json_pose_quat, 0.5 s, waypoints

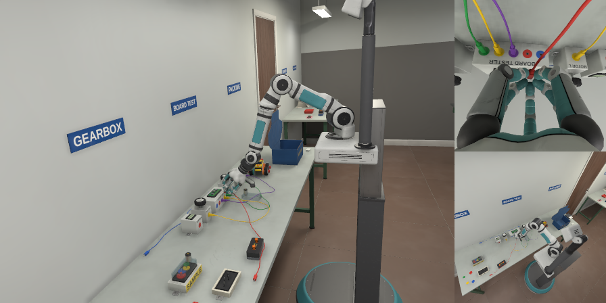R 650 191 125, 64 8 -77, 54 66 52, 12, tips 0 -17 146, 17 0 146, 7 10 144, -8 10 144, -12 -4 144. Base. Camera -27 1761 843, 37 -89 -28, -93 -36 -8
{"arm": {"position": [0.650, 0.191, 0.125], "rotation": [0.295, 0.375, 0.861, 0.173], "gripper": 0.012, "thumb": [0.000, -0.017, 0.146], "index": [0.017, 0.000, 0.146], "middle": [0.007, 0.010, 0.144], "ring": [-0.008, 0.010, 0.144], "little": [-0.012, -0.004, 0.144]}, "base": [0.000, 0.000, 0.000]}

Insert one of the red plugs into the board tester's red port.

{"arm": {"position": [0.657, 0.189, 0.076], "rotation": [0.282, 0.368, 0.869, 0.174], "gripper": 0.009, "thumb": [0.000, -0.013, 0.144], "index": [0.011, -0.004, 0.143], "middle": [0.007, 0.010, 0.143], "ring": [-0.007, 0.010, 0.143], "little": [-0.011, -0.003, 0.144]}}
